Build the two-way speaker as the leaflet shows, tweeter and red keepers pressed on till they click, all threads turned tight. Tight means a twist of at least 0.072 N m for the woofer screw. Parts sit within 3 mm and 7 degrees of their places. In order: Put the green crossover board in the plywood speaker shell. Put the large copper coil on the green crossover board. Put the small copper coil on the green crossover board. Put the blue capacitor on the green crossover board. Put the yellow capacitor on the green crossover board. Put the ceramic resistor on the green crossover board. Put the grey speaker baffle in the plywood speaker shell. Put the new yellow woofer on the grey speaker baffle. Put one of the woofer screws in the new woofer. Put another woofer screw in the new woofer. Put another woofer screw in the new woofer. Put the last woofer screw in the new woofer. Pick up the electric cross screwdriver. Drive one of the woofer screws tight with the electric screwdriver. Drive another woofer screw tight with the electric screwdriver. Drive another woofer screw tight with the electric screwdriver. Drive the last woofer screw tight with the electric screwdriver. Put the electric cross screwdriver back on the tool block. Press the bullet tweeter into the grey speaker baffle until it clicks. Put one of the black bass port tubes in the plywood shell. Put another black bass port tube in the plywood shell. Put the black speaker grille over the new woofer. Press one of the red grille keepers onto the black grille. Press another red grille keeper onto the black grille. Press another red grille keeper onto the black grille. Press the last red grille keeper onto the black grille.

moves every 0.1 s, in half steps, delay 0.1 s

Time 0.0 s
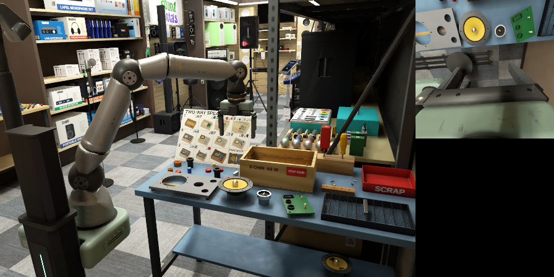C518 R522587527500600500591500459110e435524501

hold
R502500501500502500500
R502500504500508497500
R506516511501520496500
R510540519500534494492
R515570526499548492500
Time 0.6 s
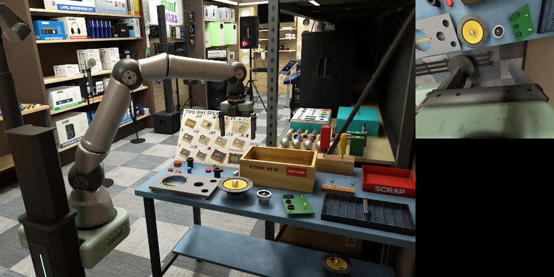C518 R523589528502600500586498449110e435524502

R515590531502558489487
R518600531505562485500
R519602533505564485500
R518602534506564487500
R518602534509562487500
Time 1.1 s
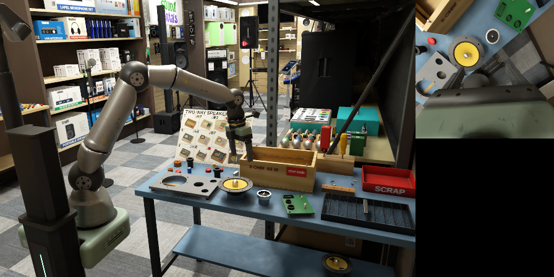C518 R528615537513599498545493411095e439527508

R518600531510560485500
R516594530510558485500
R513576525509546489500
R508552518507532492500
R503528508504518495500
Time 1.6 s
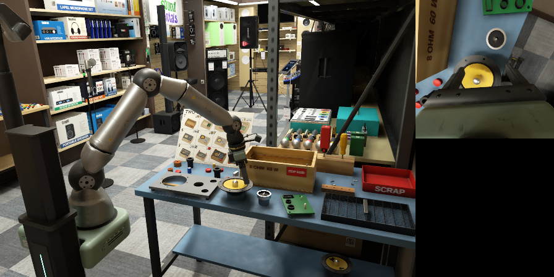C518 R532639545523597498496499400095e446534519

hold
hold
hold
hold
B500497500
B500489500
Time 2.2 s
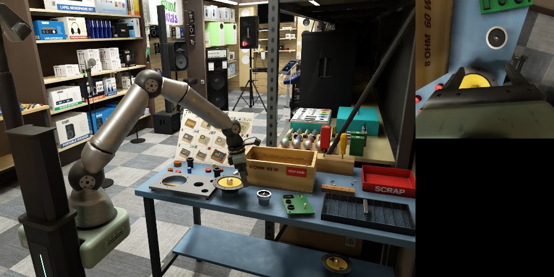C518 R532641545524597498491500400095e447535522

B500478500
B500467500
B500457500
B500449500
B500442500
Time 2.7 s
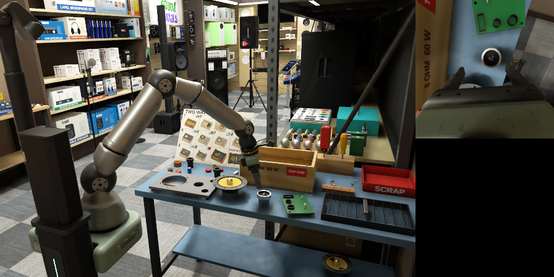C518 R547641539524597498491500400095e459535516

B500438499
B500435499
B500435500
B500435500
B500438500
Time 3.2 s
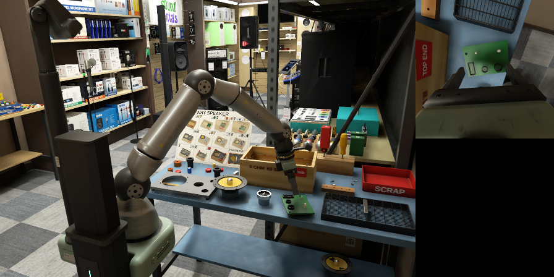C518 R579641524524597498491500400095e490535502

B500443500
B500450500
B500458500
R500500500 B500467500
B500477500
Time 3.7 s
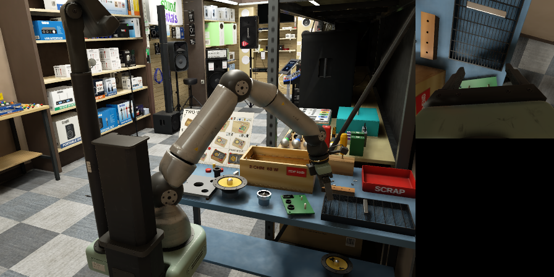C518 R605641513524597498491500400095e518535490

B500488500
hold
hold
hold
hold
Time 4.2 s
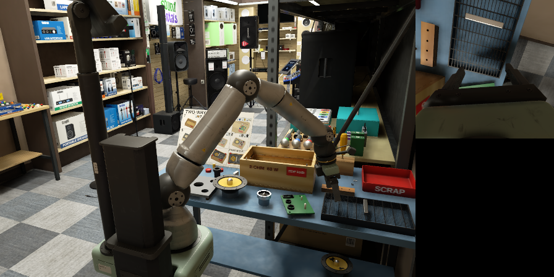C518 R609641511524597498491500400095e524535487

hold
R488502505
R473506513
R451510524
R431514531
R422516536
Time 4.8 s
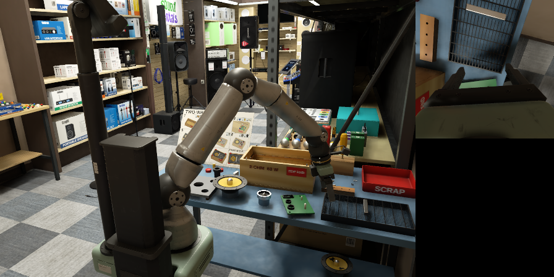C518 R603643514524597498490500400095e520533489

R426514534
R444510526
R463508516
R484504507
hold
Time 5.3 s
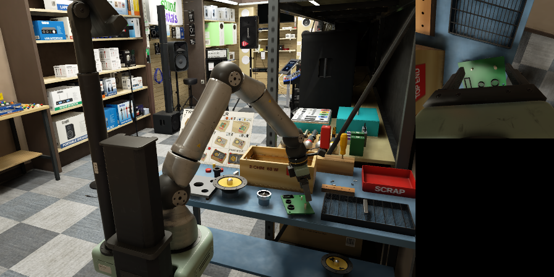C518 R586646521524597498491500400095e511529493

hold
R500512500
R499524502
R500536503
R500542503
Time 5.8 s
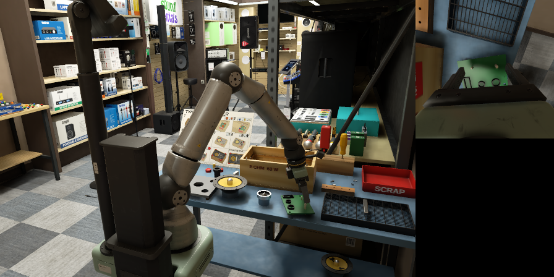C518 R586649522524597498490500400095e512530494

R499538502
R499524502
R499512502
hold
R500500500
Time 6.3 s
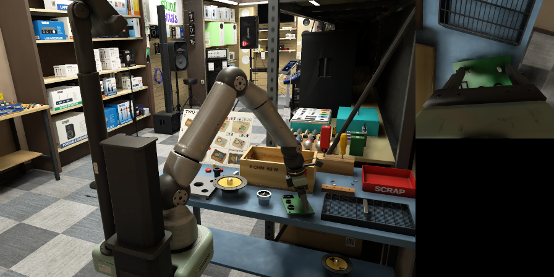C518 R586657522524597498490500400095e516533497

R500498500502500501460
R500500500502500501460
R500500500500500500460
R500500500498500499490
R500500500500500500490
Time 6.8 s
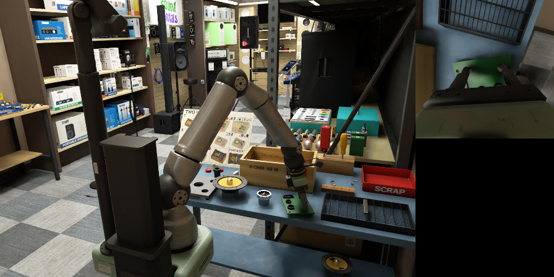C518 R585657522524597498490500400074e516533497

R500502500500500500490
hold
hold
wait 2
R501496498
R501484498e503484497
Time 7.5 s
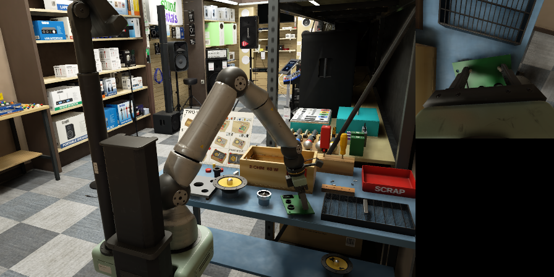C518 R585656522524597498490500400074e516533497

R500468500e504466498
R500454500e501456498
R500448500e495454496
R500450500e495456496
R500458500e500460500
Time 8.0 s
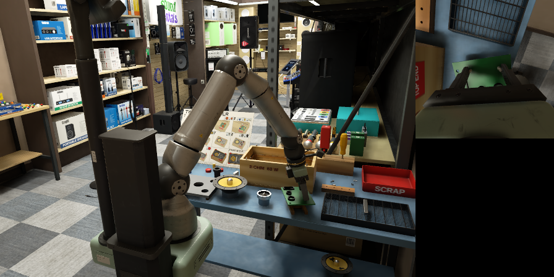C518 R586646522524597498491500400074e516524496

R500460500e502460501
R500462500e503460503
R500474500e506468505
R500490500
hold
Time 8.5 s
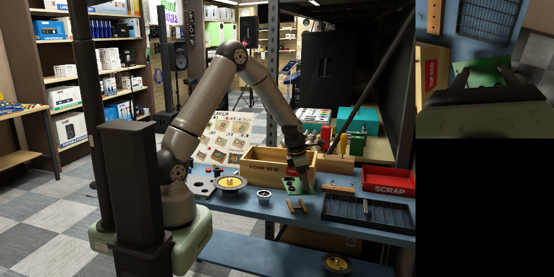C518 R586637522524597498490500400074e516514497

hold
hold
hold
R501484508500502500500
R504468520500504500500
R508450536499506502500
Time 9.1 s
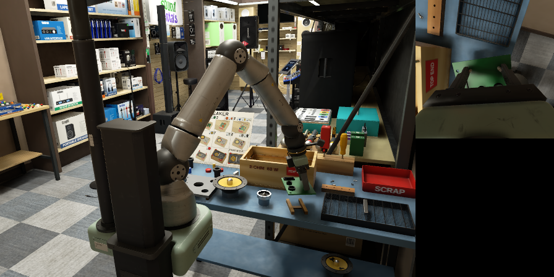C518 R586636523524597498490500401074e516513497

R513440556499510502500
R517448575500514500500
R520468591500516500500
R525486600500518500500
R525498606501520498500
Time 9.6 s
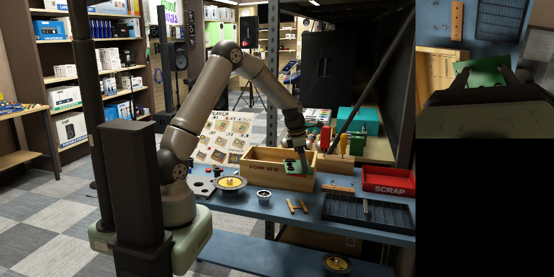C518 R589623540523597495479499402074e513514503

R525502609501520498500
R524502607500518500500
R523506599500518500500
R521514586501516498500
R515518560501510498500
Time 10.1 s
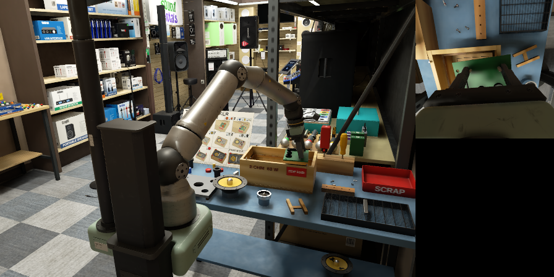C518 R596623568521597490461499408074e518532521

R508516533501504498500
R504508514501502498500
hold
hold
hold
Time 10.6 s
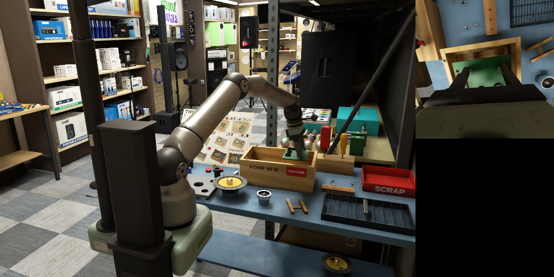C518 R598626578522597490456500410074e521541527

R501512498
R501526498
R501548498
R503564500
R500576500
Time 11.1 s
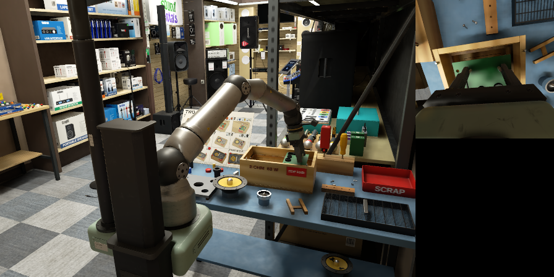C518 R598634577521597489457500410074e522543528

R500576500e515536510
R500570500e515534507
R500562500e512532508
R499546502
R500532500
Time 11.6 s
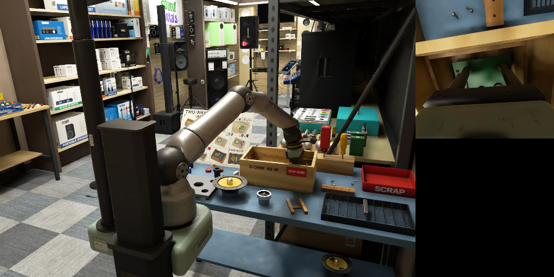C518 R598653577521597489457500410074e525553531

R500520497
R500512500
R500504500
hold
hold
R498504499498500499510
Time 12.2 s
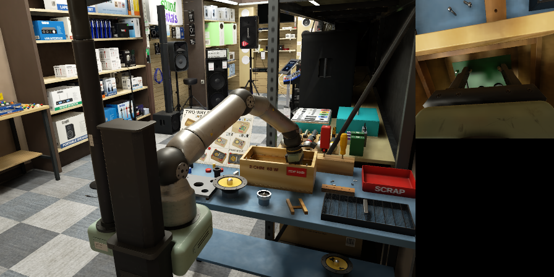C518 R598657577522597490456500410074e526556532

R498504499498500499508
hold
R502500501
hold
hold
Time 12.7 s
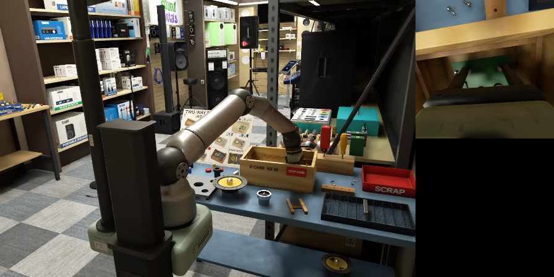C518 R598657577522597489456500410082e525556532

hold
R500484500
R500464500
R500432500
R497412500
R492402503
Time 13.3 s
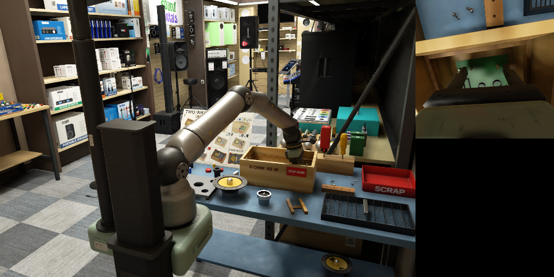C518 R598650577522597489457500410082e524552531

R481408510500496503493
R455430522500490503500
R430452532500486500500
R411470542500482500500
R404478544502480501500
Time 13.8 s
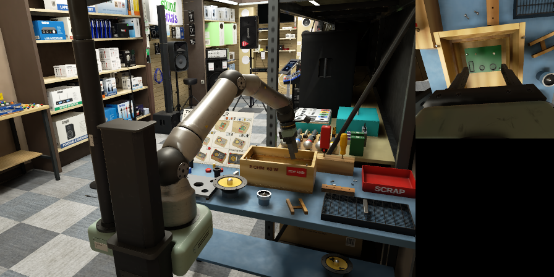C518 R589628582522597491463500407075e516537528

R402480547502478501500
R399480548500478500497
R399484548500478500500e453470499
R399486548501478498497
R402490547501480498500
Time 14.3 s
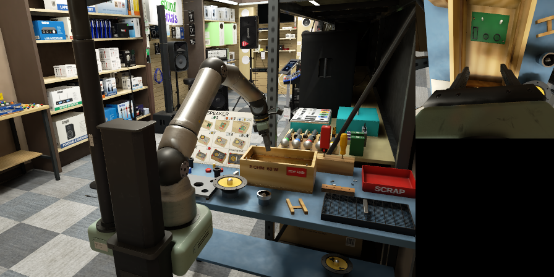C518 R561623594523597497482501402072e501527529

R397494549500478500500
R399498548500478500500
R400500546501478498500
R399506548501478498500
R399512548501480498492
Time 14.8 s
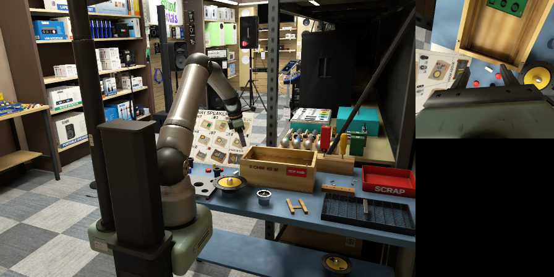C518 R534621607525597503503502400070e488523531

R400520546501480498500
R400524546500478497500
R402526547500478497500
R402526547501480498500
R402526547503480497500e464526524
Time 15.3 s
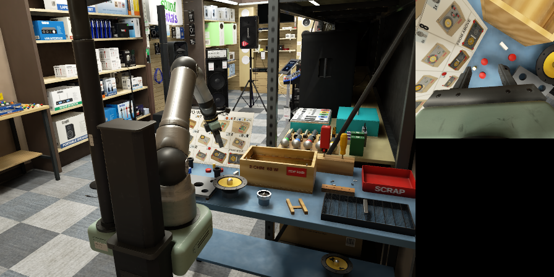C518 R506626620526596508523502403062e476527537

R400526546501478496500
R403526546501478496500
R402526547501478496500
R402524547501480496500
R401526545501480496500
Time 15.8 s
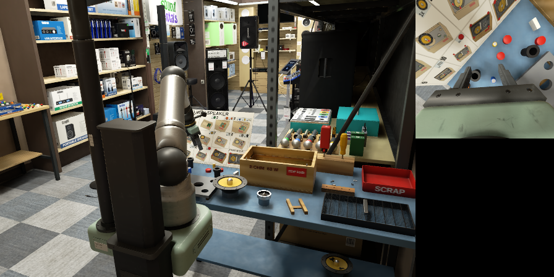C518 R479634632527595514542502409062e464536544

R404528544501480496500
R412532541501482496500
R434544531500486497500
R456552520501490498500
R481546510
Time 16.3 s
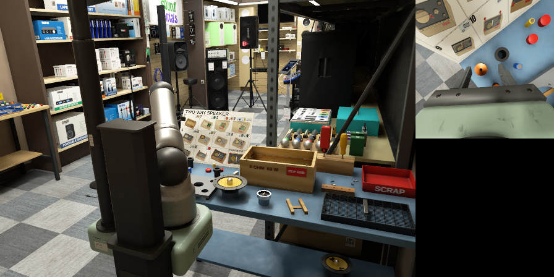C518 R455642643528594519557500418062e452551551

R495532503
R502516501
hold
hold
hold
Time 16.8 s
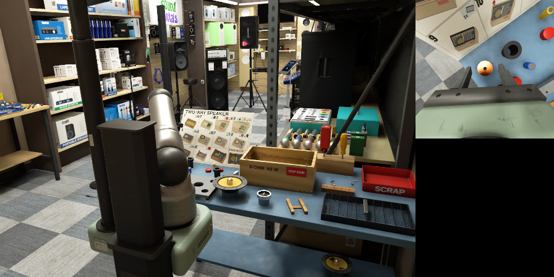C518 R452650645528594520559500419062e450556552

R500510500
R500520500
R499532502
R499540502498498499500
R500536500
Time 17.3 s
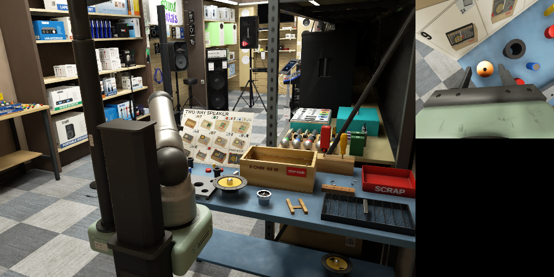C518 R452655645528594520559500419062e450558553

R500522500500500500500
R500508500
hold
hold
R500500500500500500460
R500500500500500500460
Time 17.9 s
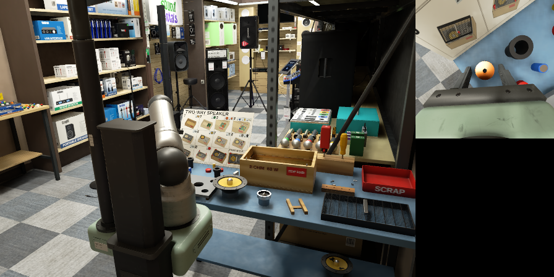C518 R452659645528594520559500419062e450562554

R500500500500500500460
R500500500500500500490
R500500500500500500490
R500500500500500500490
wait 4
R501484498
R507464495499502502500
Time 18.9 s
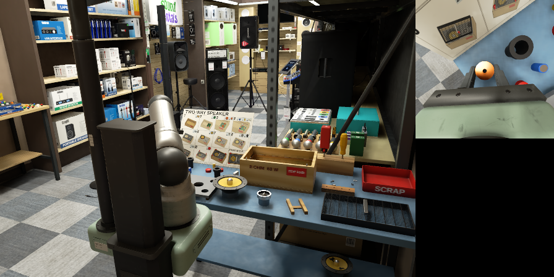C518 R452659645528594520559499419041e450562554

R519436490500506503500
R534422482500512503500
R553426472499520504500
R572444462498526506500e545438478
R588462452499530507500
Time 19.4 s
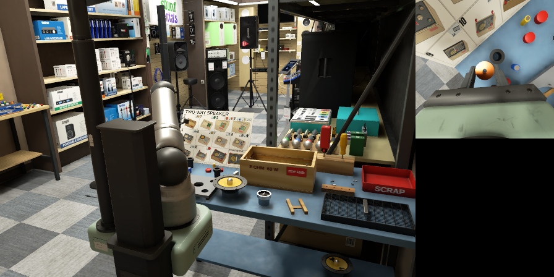C518 R462642640527595516549501413041e454549550

R595468447499534507500
R598472447498534506500
R600474448498534506500
R598474447498534506500
R598472447499536504500
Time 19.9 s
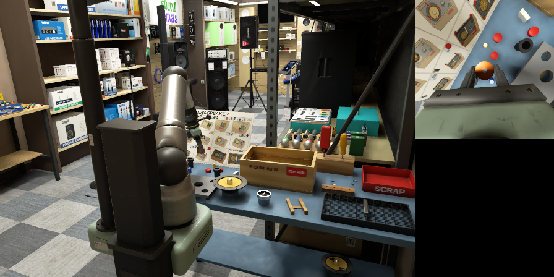C518 R488634626525597507520502402041e467534543

R597472449497536503500
R597472449497534503500
R598474447497534503500
R598474447497534503500
R598478447497536500500
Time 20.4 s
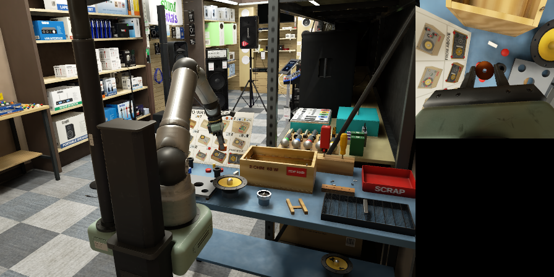C518 R515627611522598498486501401041e478527537

R600480448496536499500e543496484
R599488445496536499500
R601498447497534500500
R598508447497534497500
R598516447495534496500
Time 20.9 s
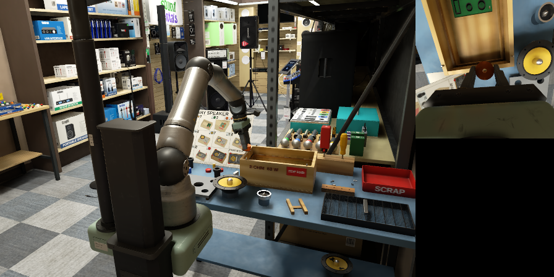C518 R543624597519597488454498411041e490527533

R595528450495534496500
R595538450498534496500
R594542449497532495500
R591542449497532495500
R591544452497532495500
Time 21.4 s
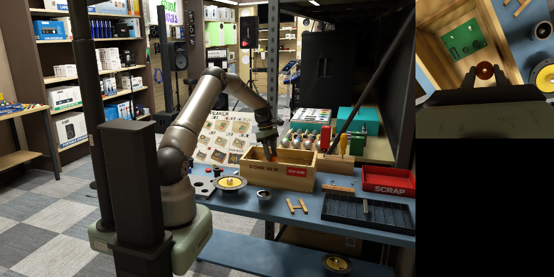C518 R569633583518596478428497431041e503536535

R591542452495532493500
R587542454495530493500
R578540459497526495500
R554532470498518496500
R531522482498510496500
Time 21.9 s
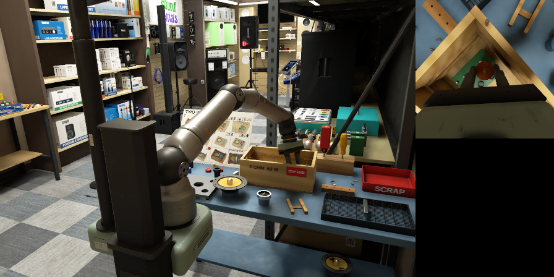C518 R592645571515594470412499453041e517552536

R512510492500504497500
R504502498
hold
hold
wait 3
R499498502
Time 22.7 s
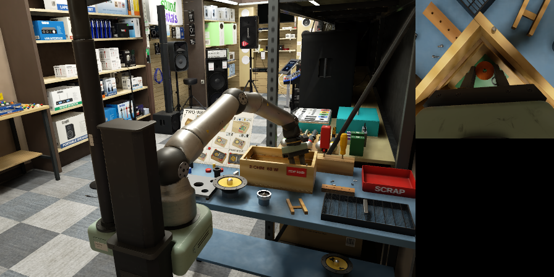C518 R595647569515594469410500456041e520556536

hold
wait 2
R501506498
R501512498
R501520498
R500524500
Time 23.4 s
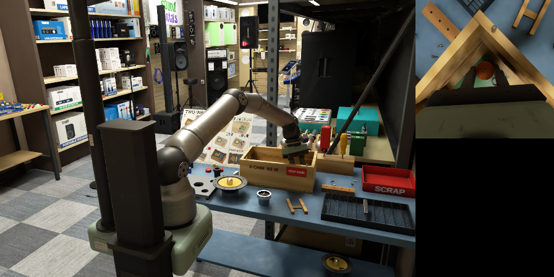C518 R595648569515594469410500456041e520557536

R502524501
R502522501
R500518500
R498512499
hold
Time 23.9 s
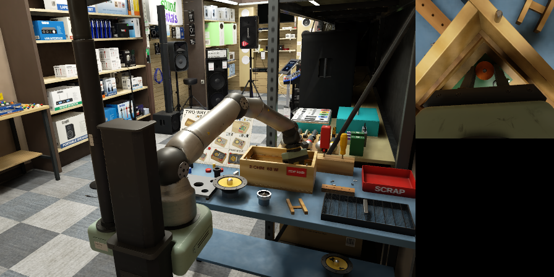C518 R595655569515594469410500456041e521561537

hold
R500502500500500500510
R500502500500500500508
hold
hold
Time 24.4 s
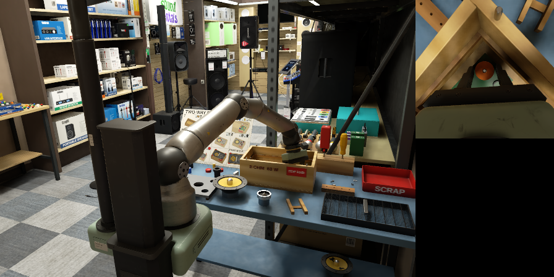C518 R595655569515594469410500456049e521561537

hold
hold
R500484500
R500464500
R500436500
R500416500
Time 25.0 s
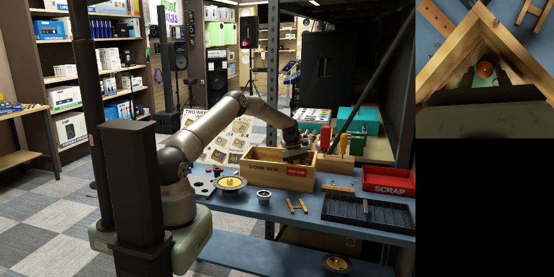C518 R595650569515594469410500456049e521559537

R497402503
R489402504e489448482
R470420511499498502500
R448444518500494503500
R421470530502492501500
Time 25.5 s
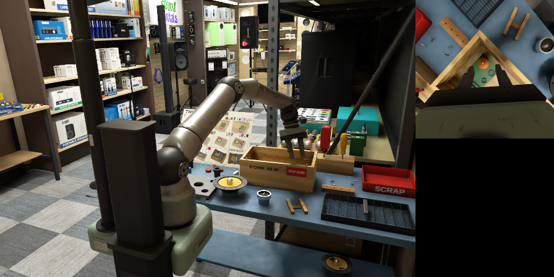C518 R590626571515594470411500455049e516545533

R406484536502492501500
R399492538500490503500
R399494538500490503500
R398492539502490501500
R398492539503490503500
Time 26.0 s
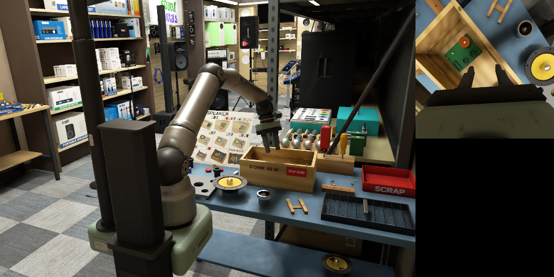C518 R564622581516595473415499447049e500533534

R397496538502490504500
R398500536500490503500
R398506539502490501500
R399510538502490501500
R399514538502490501500
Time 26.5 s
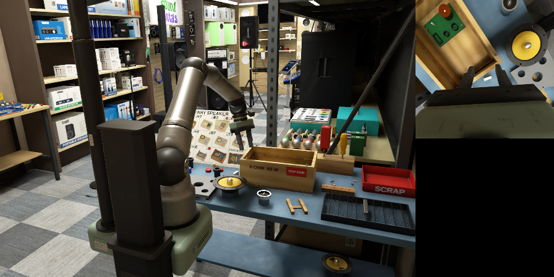C518 R536623591517596476421499439049e485527535

R399518538502490501500
R401524539503490503500
R402528537502492501500e467512514
R403532536502492501500e467516517
R402532537502490501500
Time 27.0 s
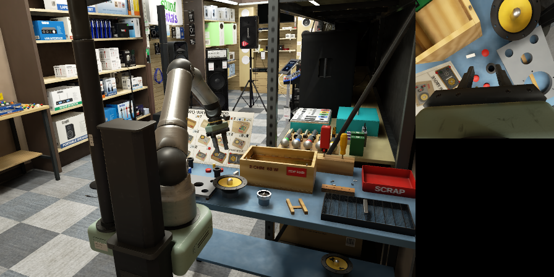C518 R508629601518596479427499432049e473528538

R401532536502490501500
R402532537502490501500
R403532536502490501500
R403532536502490501500
R402532537503490503500
